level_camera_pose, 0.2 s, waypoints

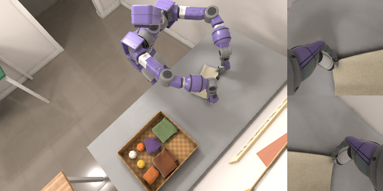R 247 1277 545, -30 89 35, 55 46 -70, 1, tips 14 39 125, 21 55 126, 4 55 126, -13 52 122. L 355 1280 768, -49 87 6, -86 -49 12, 4, tips 16 -40 123, 21 -58 125, 4 -59 125, -12 -58 122. Base. Camera 1311, -17 89 42, 98 19 0
R562819386470589535555546430001t500500500i500500500m500500500r500500500 L589820442451587506414451512004t500500500i500500500m500500500r500500500 B500500500

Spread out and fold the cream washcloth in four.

R562820386475592530557539428008t501494500i500505499m501505499r500508500 L589820442455589506412455512018t499511502i500494501m499495501r500494500
